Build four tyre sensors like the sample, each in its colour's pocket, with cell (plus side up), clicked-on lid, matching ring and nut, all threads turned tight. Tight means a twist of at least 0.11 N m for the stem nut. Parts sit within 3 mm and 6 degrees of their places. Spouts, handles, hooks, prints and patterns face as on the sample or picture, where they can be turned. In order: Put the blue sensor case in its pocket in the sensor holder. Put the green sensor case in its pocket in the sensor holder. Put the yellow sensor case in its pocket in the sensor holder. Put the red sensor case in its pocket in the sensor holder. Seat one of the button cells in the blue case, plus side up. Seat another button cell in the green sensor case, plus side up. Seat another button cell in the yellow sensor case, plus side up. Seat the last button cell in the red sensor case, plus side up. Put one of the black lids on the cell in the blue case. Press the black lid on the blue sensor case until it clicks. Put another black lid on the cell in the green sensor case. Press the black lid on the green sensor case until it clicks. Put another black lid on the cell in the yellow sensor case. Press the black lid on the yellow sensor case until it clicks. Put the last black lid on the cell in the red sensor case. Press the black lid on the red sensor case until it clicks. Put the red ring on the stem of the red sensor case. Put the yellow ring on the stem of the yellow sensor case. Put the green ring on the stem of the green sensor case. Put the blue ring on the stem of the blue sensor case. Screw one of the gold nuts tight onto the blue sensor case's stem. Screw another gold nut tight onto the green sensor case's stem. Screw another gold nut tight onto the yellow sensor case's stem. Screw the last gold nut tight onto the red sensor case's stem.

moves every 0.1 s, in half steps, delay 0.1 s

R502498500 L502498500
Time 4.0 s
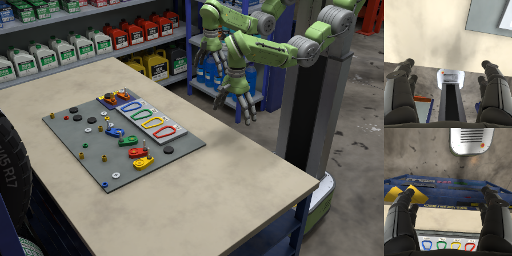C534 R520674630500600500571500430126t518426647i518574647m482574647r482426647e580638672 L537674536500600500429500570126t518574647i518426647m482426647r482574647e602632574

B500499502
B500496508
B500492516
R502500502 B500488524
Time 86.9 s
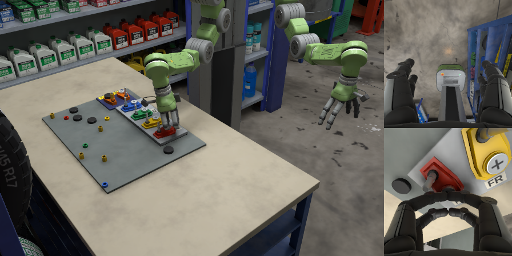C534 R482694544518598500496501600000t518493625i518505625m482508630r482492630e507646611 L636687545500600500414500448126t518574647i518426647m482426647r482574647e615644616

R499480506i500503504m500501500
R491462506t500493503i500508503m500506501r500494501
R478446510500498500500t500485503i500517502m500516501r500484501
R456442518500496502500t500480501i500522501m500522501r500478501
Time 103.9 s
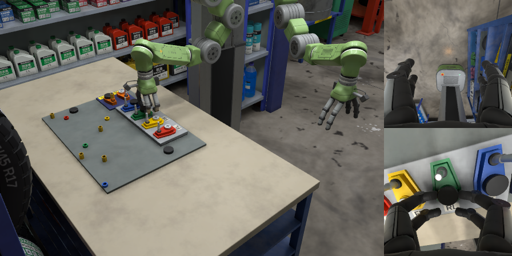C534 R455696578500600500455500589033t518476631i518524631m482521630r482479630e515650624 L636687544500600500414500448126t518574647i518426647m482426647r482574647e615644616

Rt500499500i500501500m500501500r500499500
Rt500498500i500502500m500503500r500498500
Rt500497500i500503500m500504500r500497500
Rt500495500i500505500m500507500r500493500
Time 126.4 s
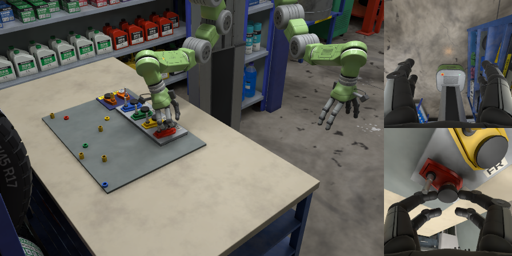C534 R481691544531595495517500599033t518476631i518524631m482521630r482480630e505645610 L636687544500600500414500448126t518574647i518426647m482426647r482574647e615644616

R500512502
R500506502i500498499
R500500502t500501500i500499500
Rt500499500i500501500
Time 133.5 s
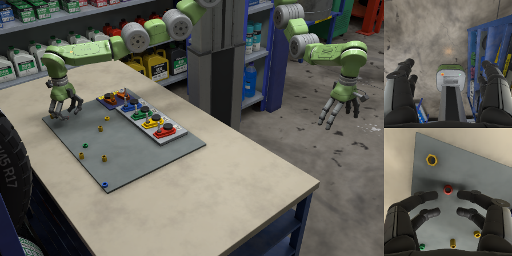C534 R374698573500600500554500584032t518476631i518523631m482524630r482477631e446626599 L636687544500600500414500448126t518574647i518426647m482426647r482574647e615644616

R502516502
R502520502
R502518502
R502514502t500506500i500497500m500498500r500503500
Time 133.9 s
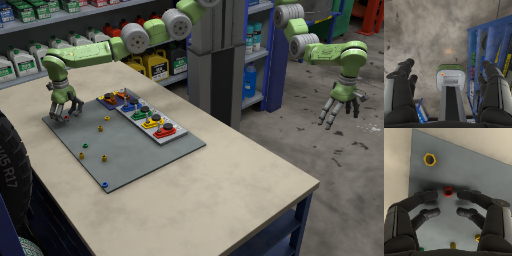C534 R374702573500600500554499584032t518476631i518523631m482524630r482477631e446627599 L636687544500600500414500448126t518574647i518426647m482426647r482574647e615644616

R502510502t500508500i500495500m500492500r500505500
R501506504i500495500m500495501r500505500
Ri500495500m500495500r500505500
Ri500495500m500495500r500505500
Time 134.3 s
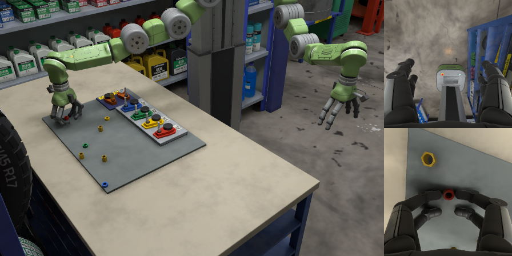C534 R374704572500600500554500584021t518483631i518520631m482519631r482481631e445627598 L636687544500600500414500448126t518574647i518426647m482426647r482574647e615644616

Rt500501500i500495500
Rt500499500i500499500r500503500
R504500501t500500499i500497499m500498499r500502499
R513494496498506500500t500502498i500495497m500497497r500504497
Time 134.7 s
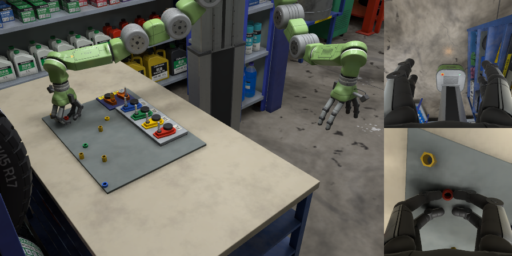C534 R374704573500600500554500584017t518483631i518516631m482514631r482485631e445627598 L636687544500600500414500448126t518574647i518426647m482426647r482574647e615644616

R526488491498512500500
R548474480500526500500t500504499i500495498m500496499r500504499
R571462468500538500500m500497500r500503500
R593452460500548500500t500504499i500495499
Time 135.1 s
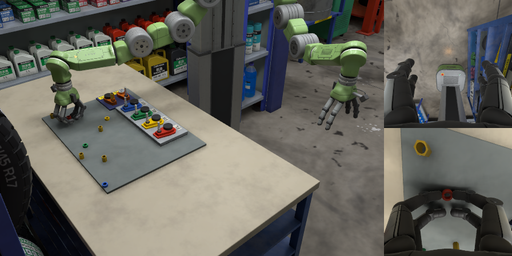C534 R379702570500600500562500579015t518483630i518515630m482511628r482489628e451632599 L635687544500600500414500448126t518574647i518426647m482426647r482574647e615644616

R608446455500556500500
R615442452500560498500
R613444450500560498500i500495498m500501500r500499500
R611450451501558496500t500502499i500496498m500502501r500498501
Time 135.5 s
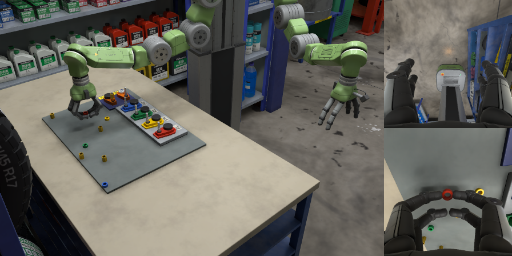C534 R400691561499600500586501550015t518484631i518515631m482509628r482491628e468640598 L636687544500600500414500448126t518574647i518426647m482426647r482574647e615644616

R610458453501558496500t500501499i500497499
R612468454498560498500m500502501r500498501
R612480454498560498500i500498499m500502501r500498501e558506496
R612490456500560498500e557498500 Le500496500
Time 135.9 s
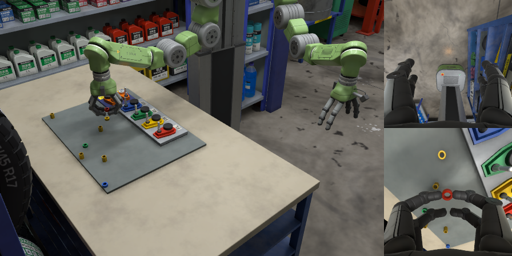C534 R423683551499600500599501511016t518483631i518515631m482511629r482489629e481642597 L636687544500600500414500448126t518574647i518426647m482426647r482574647e615644616

R612496456501560496500e555492502 Le500500500
R614500458501560496500t500503499i500496498m500498499r500502499e552496504
R609500459498558498500t500504499i500495498m500497499r500503499e546496504 Le500500498
R598504463498552498500i500494497e540502503
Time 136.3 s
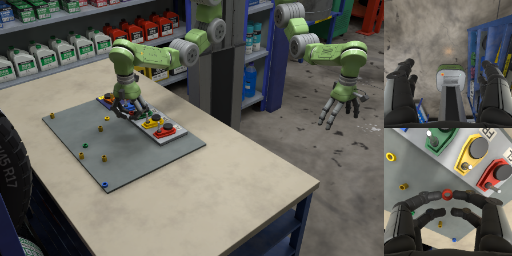C534 R446682541499600500595501468016t518483630i518515631m482512630r482488630e493642598 L636687544500600500414500448126t518574647i518426647m482426647r482574647e615644616

R585506471498546498500m500497499r500503499e530504502
R558506482500534498500i500495498m500499500r500501500e520506500
R536508490500520498500t500502499m500501501r500499501e511508498
R515506497i500496499m500502501r500498501e504506499
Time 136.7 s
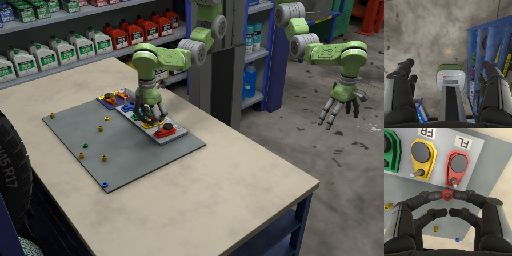C534 R463683534499600500580501440015t518484631i518515631m482509629r482491629e500642599 L636687544500600500414500448126t518574647i518426647m482426647r482574647e615644616

Ri500497499m500502501r500498501e502502498
Rt500502499
R502498502m500501501r500498501
hold
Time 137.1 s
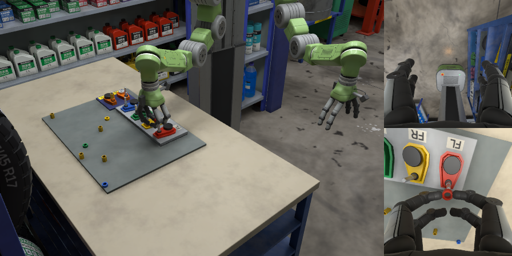C534 R465684534500600500578500437015t518484631i518515631m482511630r482490630e500643599 L636687544500600500414500448126t518574647i518426647m482426647r482574647e615644616

R503504505500502500500m500501500
R505512507t500501499m500501500
R506524509
R508532510
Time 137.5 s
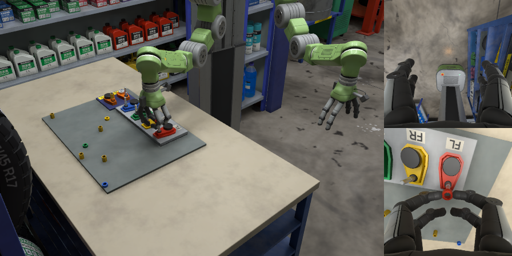C534 R466686534500600500577500436016t518483631i518515631m482512630r482488630e501644599 L636687544500600500414500448126t518574647i518426647m482426647r482574647e615644616

R507534507
R503528505
R500522502
R500516502
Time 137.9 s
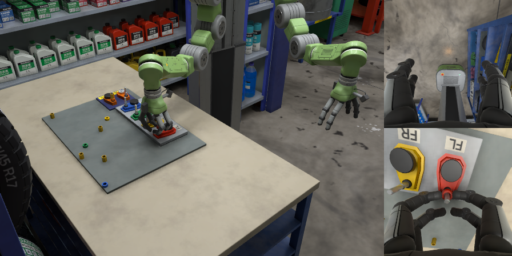C534 R467693535500600500577500436016t518483631i518515631m482512630r482488630e502648601 L636687544500600500414500448126t518574647i518426647m482426647r482574647e615644616

R500510502t500502500r500501500
R502506502
R502500502t500501500i500499500r500500499
Rt500499500i500501500r500499500
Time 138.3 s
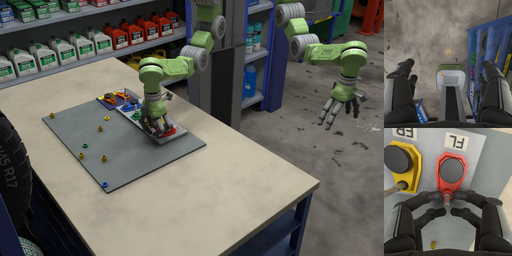C534 R466695535500600500577500436016t518483631i518515631m482512630r482489630e502650601 L636687544500600500414500448126t518574647i518426647m482426647r482574647e615644616

Rt500498499m500502500r500498500
Rt500497500i500502500m500503500r500497501
Rt500497500i500503500m500504500r500496501
Rt500495500i500506500m500508500r500492500
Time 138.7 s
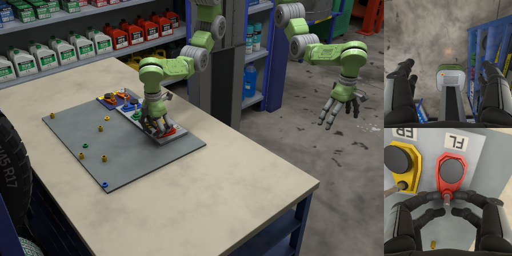C534 R467695535500600500577500436020t518481631i518517631m482514630r482487630e502650601 L636687544500600500414500448126t518574647i518426647m482426647r482574647e615644616

Rt500495499i500507499m500509500r500490500
hold
Rt500499499
Rt500501500i500501500
